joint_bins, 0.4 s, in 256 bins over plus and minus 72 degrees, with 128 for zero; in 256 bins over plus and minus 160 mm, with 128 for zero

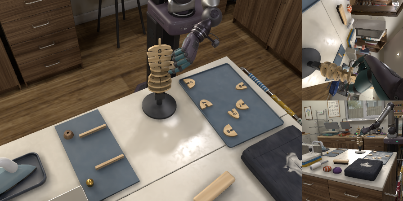R joints 7 19 -13 110 95 -43 -129, 467 -313 1117, -33 -76 -56, 91 -41 1, 39, tips 15 10 124, 15 84 126, 6 44 71, -10 40 62, -22 40 57. Torso joints 713. Base. Camera 1223 -823 1950, -57 32 -75, 48 88 1

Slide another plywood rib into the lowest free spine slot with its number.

126 128 129 128 130 125 127 183 128 111 127 128 144 127 128 128 128 128 128 130 128 128 129 128 128 128 128
